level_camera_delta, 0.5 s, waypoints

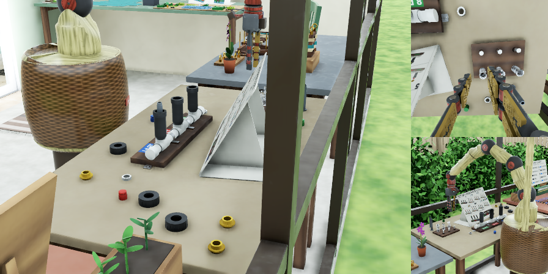R 162 440 1759, -1 100 0, 34 0 94, 33. Base. Camera 633, 0 38 92, 100 1 0

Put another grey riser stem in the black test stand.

R659564578499500499500 B500500500
